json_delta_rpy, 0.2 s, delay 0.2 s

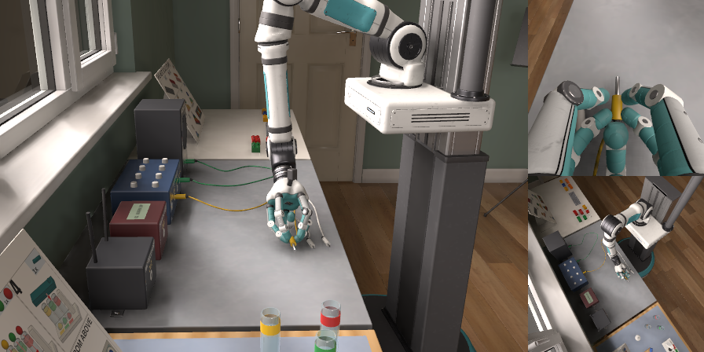R 380 249 767, 1 76 -65, 58 -54 -62, 24, tips 0 -26 147, 23 -8 147, 9 10 145, 12 -17 93, -12 -4 145. Base. Camera 625 1409 1357, -14 -93 -35, -99 14 1

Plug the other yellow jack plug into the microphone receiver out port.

{"arm": {"position": {"x": 0.0, "y": 0.2, "z": 1.5}, "grip": 0.06}}
